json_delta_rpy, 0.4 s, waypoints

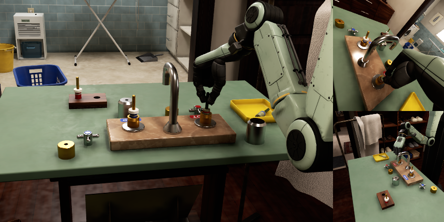R 473 -96 912, 1 0 -100, 97 26 1, 0, tips 20 45 148, 22 67 150, 8 52 85, -13 49 75. Base. Camera -271 558 1278, 76 -53 -39, -56 -83 4

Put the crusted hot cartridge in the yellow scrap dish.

{"arm": {"position": {"x": 2.1, "y": 2.8, "z": -0.5}, "rotation": {"roll": -0.1, "pitch": 0.1, "yaw": 0.0}, "thumb": {"thumb_x": 0.9, "thumb_y": 8.9, "thumb_z": -2.9}, "index": {"index_x": 1.3, "index_y": -9.3, "index_z": -3.2}, "middle": {"middle_x": 0.0, "middle_y": -0.1, "middle_z": -6.6}, "ring": {"ring_x": 0.0, "ring_y": 1.0, "ring_z": -5.1}}}
